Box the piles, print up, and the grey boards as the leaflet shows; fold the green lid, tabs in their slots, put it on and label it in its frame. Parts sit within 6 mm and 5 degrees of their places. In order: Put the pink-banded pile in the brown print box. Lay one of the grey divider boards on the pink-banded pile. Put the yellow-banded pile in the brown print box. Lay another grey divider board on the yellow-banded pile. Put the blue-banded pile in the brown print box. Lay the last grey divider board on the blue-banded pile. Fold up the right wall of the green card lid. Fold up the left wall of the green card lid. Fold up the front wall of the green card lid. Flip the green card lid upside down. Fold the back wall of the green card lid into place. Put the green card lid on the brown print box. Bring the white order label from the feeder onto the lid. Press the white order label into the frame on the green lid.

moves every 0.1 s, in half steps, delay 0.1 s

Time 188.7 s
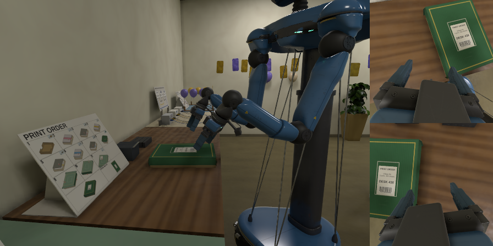C511 R506567555452587491482500598093e600559560 L516565460453584529552499586094e614553455

R504498508500500502500
hold
hold
L500500500
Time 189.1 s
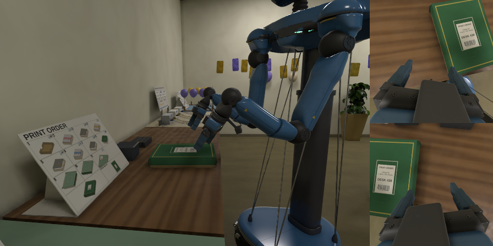C511 R507567557451587491482500598093e603560561 L516564458454585526549500587094e612552454

hold
R502500500
hold
hold
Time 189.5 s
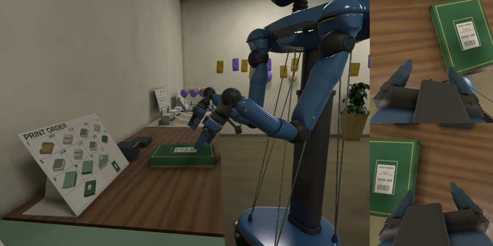C511 R508567557451587491482500598093e603560561 L516564458454585526549500587094e612552454

hold
hold
